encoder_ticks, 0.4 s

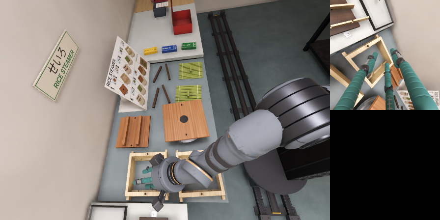R joints -25 6 61 87 52 -19 43, 810 207 185, 70 2 -71, 67 32 67, 47. Torso joints 837. Base. Camera 623 273 813, 15 -51 -85, -99 -3 -16
1768,2115,2740,3039,2642,1833,2538,47,837,0,0,2048

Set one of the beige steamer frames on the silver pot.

1713,2133,2874,2854,2759,1811,2319,47,837,0,0,2048
